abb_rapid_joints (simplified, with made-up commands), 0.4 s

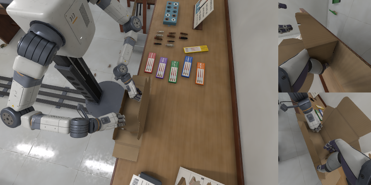R joints -38 37 31 127 72 -65 -41, 325 -355 914, 8 4 -100, 77 63 9, 69, tips 15 7 126, 21 90 126, 4 92 126, -13 92 122, -28 93 108. L joints 42 8 -97 95 -11 -60 1, 441 -134 829, 79 15 -59, -5 98 18, 0, tips 18 -43 122, 24 -56 125, 4 -55 124, -12 -54 120, -27 -56 109. Torso joints 783. Base. Camera 518 -500 1676, -11 41 -90, 98 20 -3
T_ROB_R: MoveAbsJ [-37.8,36.8,30.7,127.1,72.2,-65.0,-41.3], v10, fine, tool0;
T_ROB_R: g_MoveTo 69.1;
T_ROB_R: Set_thumb [15.3,7.3,125.7];
T_ROB_R: Set_index [20.8,90.3,126.3];
T_ROB_R: Set_middle [4.0,92.5,125.6];
T_ROB_R: Set_ring [-12.6,91.9,122.0];
T_ROB_R: Set_little [-27.6,92.6,107.9];
T_ROB_L: MoveAbsJ [42.1,8.2,-97.0,94.9,-11.1,-59.6,0.7], v10, fine, tool0;
T_ROB_L: g_MoveTo 0.0;
T_ROB_L: Set_thumb [18.3,-43.4,122.2];
T_ROB_L: Set_index [24.3,-56.3,124.9];
T_ROB_L: Set_middle [4.2,-54.6,123.5];
T_ROB_L: Set_ring [-11.9,-53.6,120.2];
T_ROB_L: Set_little [-26.8,-55.9,109.0];
Set_torso [782.9];
Set_base [0.0,0.0,0.0];

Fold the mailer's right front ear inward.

T_ROB_R: MoveAbsJ [-44.2,27.2,40.9,120.7,88.2,-60.6,-60.7], v150, fine, tool0;
T_ROB_R: g_MoveTo 65.0;
T_ROB_R: Set_thumb [15.2,7.0,124.7];
T_ROB_R: Set_index [20.8,86.0,125.7];
T_ROB_R: Set_middle [4.0,85.2,125.6];
T_ROB_R: Set_ring [-12.5,85.6,122.0];
T_ROB_R: Set_little [-27.5,87.4,109.1];
T_ROB_L: MoveAbsJ [42.0,8.1,-97.3,94.1,-10.7,-59.1,0.7], v20, fine, tool0;
T_ROB_L: Set_thumb [17.3,-69.4,108.2];
T_ROB_L: Set_index [19.3,-36.3,115.9];
T_ROB_L: Set_middle [4.2,-53.6,123.5];
T_ROB_L: Set_ring [-11.9,-52.6,120.2];
T_ROB_L: Set_little [-26.8,-54.9,109.0];
Set_base [-0.2,0.0,0.0];
